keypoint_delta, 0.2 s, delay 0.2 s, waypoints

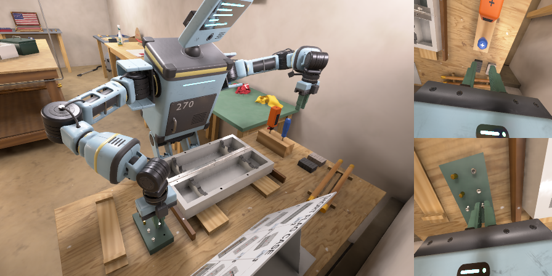R -118 597 411, 0 100 -1, 81 0 59, 8. L 462 370 890, -1 100 -1, 80 1 59, 28. Base. Camera 643, 3 54 84, 100 -6 0

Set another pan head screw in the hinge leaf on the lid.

R500486499507500506494500497 L500500500 B500500500
